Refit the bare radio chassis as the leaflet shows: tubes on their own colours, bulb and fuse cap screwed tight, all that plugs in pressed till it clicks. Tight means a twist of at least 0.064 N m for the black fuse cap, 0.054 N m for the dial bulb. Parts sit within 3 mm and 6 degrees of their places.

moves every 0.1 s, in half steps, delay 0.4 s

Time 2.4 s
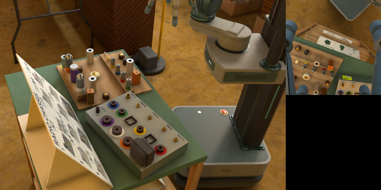C541 R536650555500600500506500400160t500407658i593500658m500593658r407500658e583594608

hold
B500500506
B500500520
B500500538
B500500553
R501500498 B500500561
B500500560
B500500551
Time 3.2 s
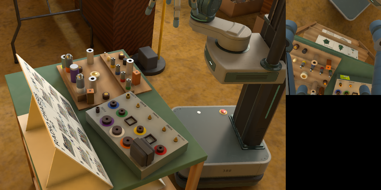C541 R537650551500600500510500401160t500407658i593500658m500593658r407500658e582594607

R500498500 B500500537
B500500518
R498500501 B506500504
B519500498
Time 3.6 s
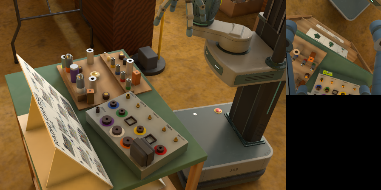C541 R544650535500600500528500404160t500407658i593500658m500593658r407500658e579594598

B535500498
B546500499
B550500500
B548500500
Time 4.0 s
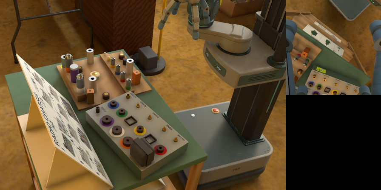C541 R545650531500600500532500405160t500407658i593500658m500593658r407500658e577594594

B539500500
B524500500
hold
hold
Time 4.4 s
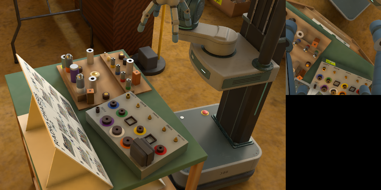C541 R526650524500600500532500405160t500407658i593500658m500593658r407500658e560594589

hold
hold
hold
hold
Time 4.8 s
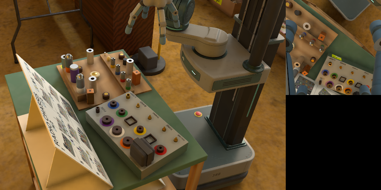C541 R518650522500600500532500405160t500407658i593500658m500593658r407500658e549594585

E495502
E473510
E442522
E412534
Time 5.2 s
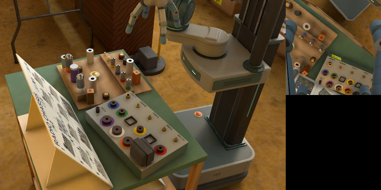C541 R518650522500600500532500405160t500407658i593500658m500593658r407500658e549594585

E396540
E400538
E424529
hold
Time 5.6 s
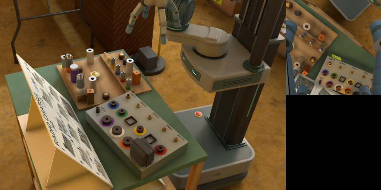C541 R518650522500600500532500405160t500407658i593500658m500593658r407500658e549594585

hold
hold
hold
hold
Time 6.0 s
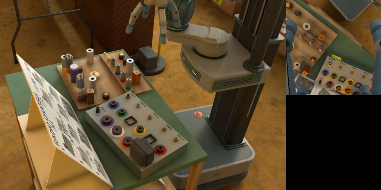C541 R518650522500600500532500405160t500407658i593500658m500593658r407500658e549594585

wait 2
R489500520500514500500
R475500542500530500500
R460500567500544500500
R452500581500550500500
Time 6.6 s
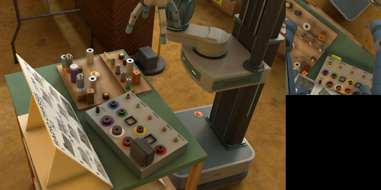C541 R518650522500600500532500405160t500407658i593500658m500593658r407500658e549594585

R448502586500552500500e519498536
R450504585500550500500e519498532
R463508566500544500500e517500518
R475512542500536500500e514502509
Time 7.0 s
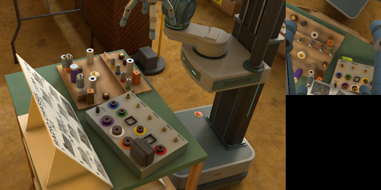C541 R512650532500600500509500400160t500407658i593500658m500593658r407500658e552594589

R487508521502522501500
hold
hold
hold
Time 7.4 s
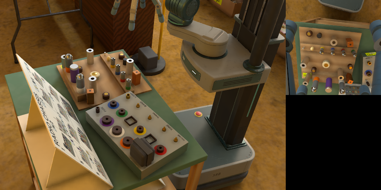C541 R503653547501600500475500403160t500407658i593500658m500593658r407500658e556594595

hold
hold
R482500511499500502500t500512500i488500500m500488500r512500500
R461500523
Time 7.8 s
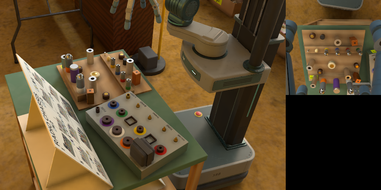C541 R502654549500600500468500405160t500407658i593500658m500593658r407500658e556594595

R440500534t500511499i489500499m500489499r511500499
R424502544t500510499i490500499m500490499r510500499
R416512550t500512500i489500500m500489500r511500500
R416528550t500512500i488500500m500488500r512500500
